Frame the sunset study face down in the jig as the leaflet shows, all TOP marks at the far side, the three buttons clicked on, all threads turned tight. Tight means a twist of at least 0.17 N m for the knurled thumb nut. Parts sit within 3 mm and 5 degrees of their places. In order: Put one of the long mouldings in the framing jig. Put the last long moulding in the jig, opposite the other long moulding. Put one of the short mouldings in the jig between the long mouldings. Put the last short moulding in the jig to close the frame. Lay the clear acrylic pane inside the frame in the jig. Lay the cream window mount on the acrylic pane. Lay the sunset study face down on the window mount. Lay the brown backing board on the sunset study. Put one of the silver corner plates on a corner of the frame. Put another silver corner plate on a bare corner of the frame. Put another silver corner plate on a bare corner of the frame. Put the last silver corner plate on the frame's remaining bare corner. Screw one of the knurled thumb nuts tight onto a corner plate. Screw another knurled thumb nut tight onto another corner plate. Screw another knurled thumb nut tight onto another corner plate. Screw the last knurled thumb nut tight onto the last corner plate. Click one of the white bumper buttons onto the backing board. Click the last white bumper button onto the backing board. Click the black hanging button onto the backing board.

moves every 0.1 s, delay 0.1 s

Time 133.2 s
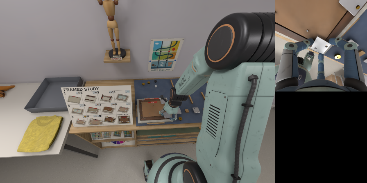C553 R557671327500600500600500510051t500468647i529517647m469517647e556526298

Ri502502500m499500500
hold
R500500500i503502501
hold
Ri503502501
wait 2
R500493500
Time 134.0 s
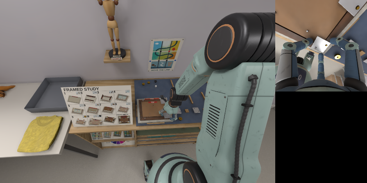C553 R557671328500600500600500510056t500465647i531518647m468518647e556526298

R501485501500502500500
R506479502500512500500t500499500i500500499
R512477505500523500500t500497500m499501500
R518485508500534500500
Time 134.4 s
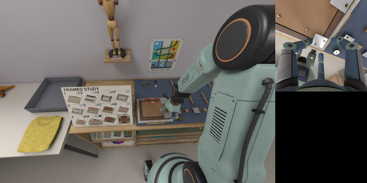C553 R558664328500600501600500497057t500465647i533519647m468518647e556522293

R523495510499543500500
R525500511499547500500
R525500511500547500500
R524500510500547499500
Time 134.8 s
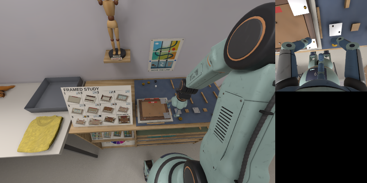C553 R568661332500600500578500437059t500462647i532519646m467519647e561522292

R524501510500546499500
R522505510500543499500
R520509508500538500500
R512512505500523500500
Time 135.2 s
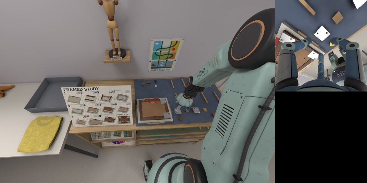C553 R579663337499600500515500401059t500462647i532519646m467519647e568525296

R505513502500509499500
R501509501
hold
hold
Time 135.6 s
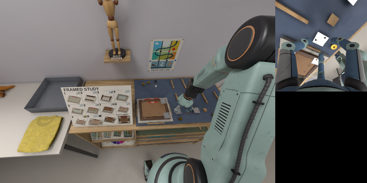C553 R581667338500600500507500400059t500462647i532519646m467519647e569528298

hold
R500505500
R499512500
R499518500
R500521500
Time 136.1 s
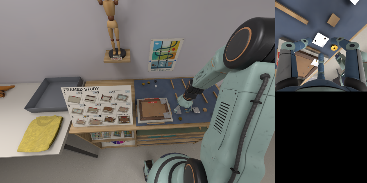C553 R581670338500600500508500400059t500462647i532519646m467519647e569529300

R500518500
R500512500
R500506500
hold
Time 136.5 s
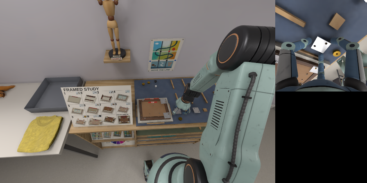C553 R580677338500600500508500400059t500462647i532519646m467519647e570534305

hold
Rt500505500i496497501m504498500
R500500500500501500500i492495501
Rt500505500i496498500m504498500
Rt500505500i495497500m504498500
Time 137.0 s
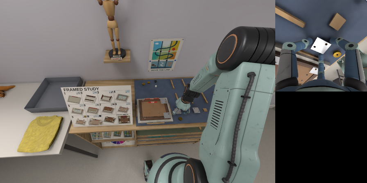C553 R581678338500600500507500400053t500466647i530517647m470517647e571535306

Rt500502500i498499499m501500500
Rt500503499i494497498m505498498
Rt500503499i492496498m506497498
Ri493496498
hold
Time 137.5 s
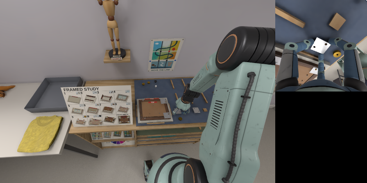C553 R581678338500600500507500400047t500470646i528516647m471516646e571535306

Ri494498499
hold
R500499500
R500491500i494498498
R499482499500499500500
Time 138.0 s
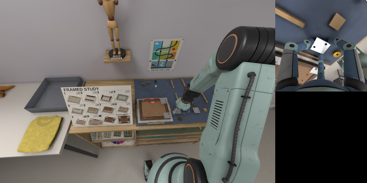C553 R580677338500600500507500400047t500470646i527515647m471516646e571535305

R494471498500493500500
R488466498500484500500
R480476497500473500500
R474489495500465500500
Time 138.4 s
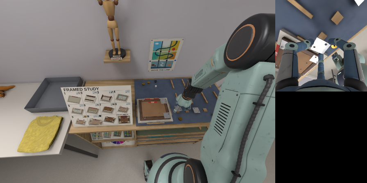C553 R577665337500600500524500403047t500470646i527515646m471516646e567527298

R471497495500461501500
R470499494500460501500
R470500494500460500500
R470500494499460500500
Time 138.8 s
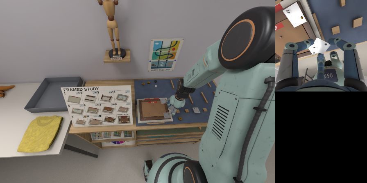C553 R562663334501600501579500439047t500470646i527515646m471516646e559523294

R470500495499460501500
R471500495500460501500
R471500494500460501500
R470500494500460501500
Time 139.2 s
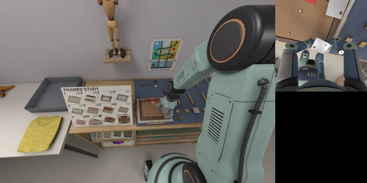C553 R551663332500600500599500489047t500470646i527515646m471516646e554523293

R470500495500461501500
R471500495500461500500
R471500494500460500500
R470500494500460501500
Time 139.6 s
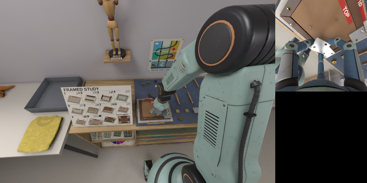C553 R538663330501600500588499548047t500470646i527515646m471516646e547522292

R470500494499460501500
R470501495499460501500
R470501495500460501500
R471500494500461501500
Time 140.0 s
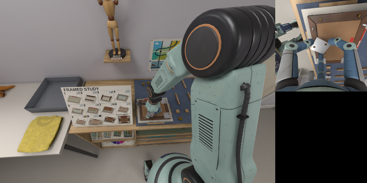C553 R524663327500600500544500590047t500470646i527515646m471516646e540523291

R474503495500464501500
R478508496500470500500
R487513498500483500500i494499499m507498499
R496515499
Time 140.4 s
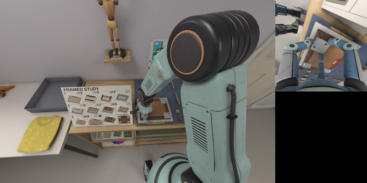C553 R514666325501600500496500600047t500470646i527515646m471516646e533524291

R500510500
Rm506498498
hold
hold
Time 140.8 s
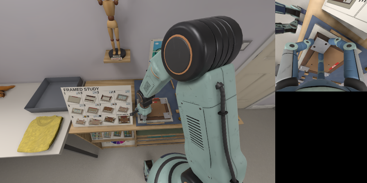C553 R513669325500600500495500600047t500470646i527516647m471516647e531527294

R500501500500502500500
R500503501500505500500
R500504501
R500504500t500501499i495499499m505498499
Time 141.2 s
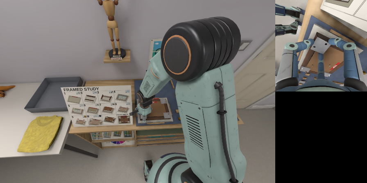C553 R513670325500600500499500600047t500470646i527516647m471516646e531527295

Rt500501500i498500500m502499500
Rt500499500i501501500m499501500
R500500500t500497500i503502500m497502500
Rt500496500i504502500m497502500
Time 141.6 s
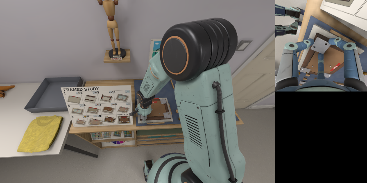C553 R513671325500600500499500600049t500469646i528516647m470516647e531528295

hold
Rt500497500m500501500
hold
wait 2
R500491500
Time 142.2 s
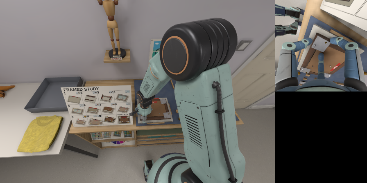C553 R513671325500600500499500600056t500464646i532518647m468518647e531528295

R502481500500499500500t500498500i501501499m499501500
R513478501500494500500
R526480504500488500500
R541488507500482500500
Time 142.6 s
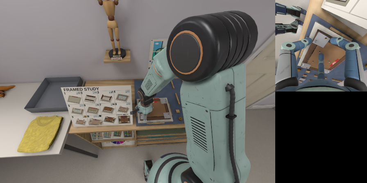C553 R516664325500600500495500600058t500463646i532518646m468519647e534524291

R553496508499476500500
R561500509499472500500
R566500510500470500500
R569500510501469499500
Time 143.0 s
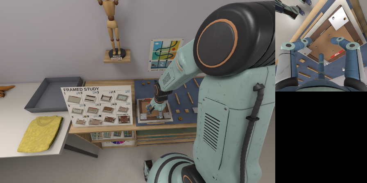C553 R537661329499600500462500592059t500462646i533519646m468519647e547521290

R568500509501469499500
R569501510500468499500
R568501510500469499500
R568500510500469499500
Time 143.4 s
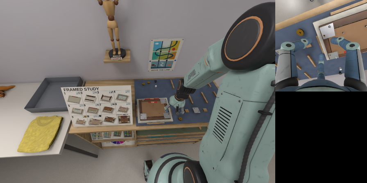C553 R567661333499600500424499565059t500462646i533519646m468519647e562522292

R569500510501468499500
R567501510501469499500
R564501510500471498500
R554503509500476498500
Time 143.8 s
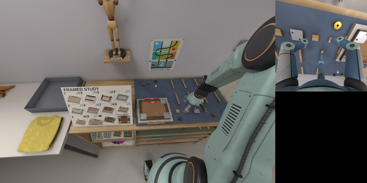C553 R597661337498600500403498523059t500462646i533519646m468519647e576526294

R541507506500481499500
R525512504500488499500
R511515502501495499500
R503511501
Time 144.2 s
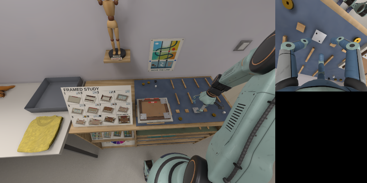C553 R615664340499600499400499494059t500462646i533519646m468519647e586532297

R501504500500500499500
hold
hold
R500506500
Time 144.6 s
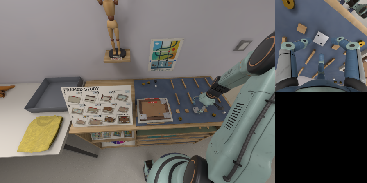C553 R616667340500600500400500493059t500462646i533519646m468519647e587534298

R500512500
R500518500
R500521499
R500518500
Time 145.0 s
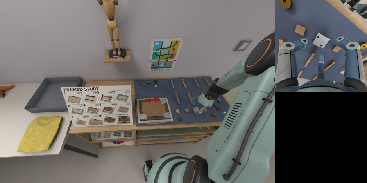C553 R616672340500600500400500493059t500462646i533519646m468519647e589536301

R500513500
hold
R500502500
R500500500
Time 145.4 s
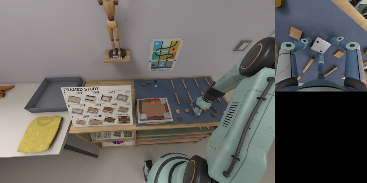C553 R616678340500600500400500493059t500462646i533519646m468519647e590540303

Rt500510500i492495500m504497500
hold
Rt500504500i496498500m504497500
Rt500501500m501500500
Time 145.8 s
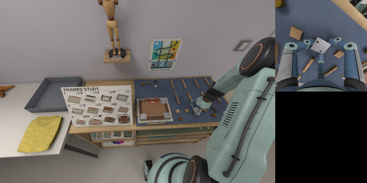C553 R616678340500600500400500493048t500470646i528516646m470517647e590540303

Rt500502499i496498498m506497498
Rt500504499i494497498
Rt500504499
hold
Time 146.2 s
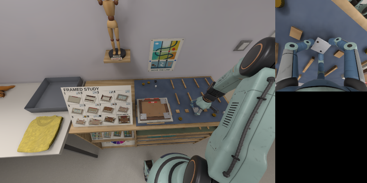C553 R616678340500600500400500493046t500471646i527515646m471516646e590540303

Rm506498499
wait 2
R500491500i494498499
R499481500
R493471501500497500500
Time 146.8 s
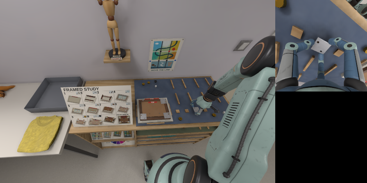C553 R616675340500600500400500493046t500471646i528515646m471516646e590539302

R483466502500493500500
R469476504500487500500
R455490506500480500500
R443497509500475500500
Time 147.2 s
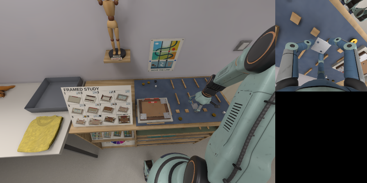C553 R603663342501600500404501473046t500471646i527515646m471516646e579529297

R437499510499473501500
R434500509499471501500
R434500509500471501500
R433500510500471501500
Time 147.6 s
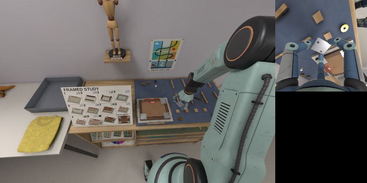C553 R578663345501600500420500440046t500471646i527515646m471516646e569528299

R434501510500471501500
R433501510500471501500
R433500510500471501500
R434500510500471501500
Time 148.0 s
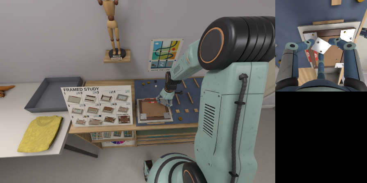C553 R549663349501600500454500411046t500471646i527515646m471516646e554528301

R435500510500471501500
R439500509500473502500
R446501508500477502500
R460504506500483501500
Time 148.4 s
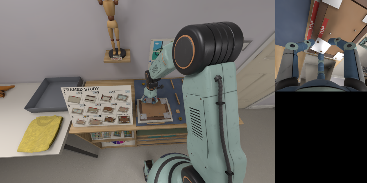C553 R522663353501600500494500400046t500471646i527515646m471516646e540531302

R473508505500488501500
R486512503500493501500
R495514501
R500510500
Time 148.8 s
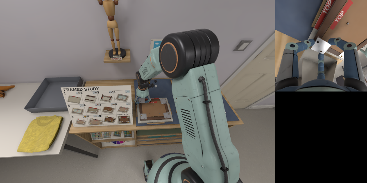C553 R511668355500600499510499400046t500471646i527515646m471516646e532537305

hold
hold
R500500500
hold
R501502501i493499498
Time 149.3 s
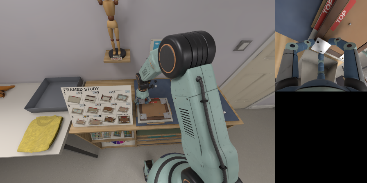C553 R511669355500600500509500400046t500471646i527515646m471516646e532537306

R502504501
R502505500
R500504500t500502500i495499499m505499499
R500503500t500501500i499499500m502500500
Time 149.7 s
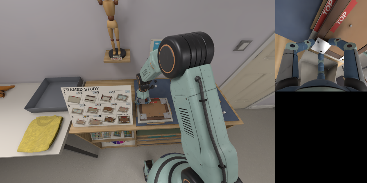C553 R512671355500600499509499400046t500471646i527516646m471516647e532538306

Rt500499500i501500500m499501500
Rt500496500i503501500m497502500
Rt500495500i504502500m497502500
Ri503502500
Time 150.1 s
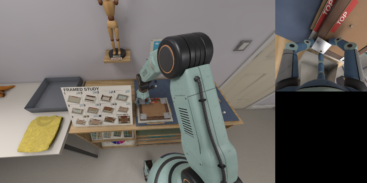C553 R512671355500600500509500400051t500469646i529516646m469518647e532539307

Rm500500499
Rm501499500
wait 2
R500490500
R502481500t500504500i496498500m505498500
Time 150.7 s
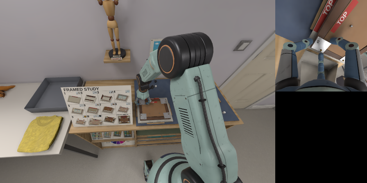C553 R512671355500600499509499400055t500466646i531518646m469518647e532539307

R513478497500504500500
R527479495500509500500t500504500i496498500m505498500
R542487493500514500500t500504500i496498500m505497500
R553496491500518500500i496498500
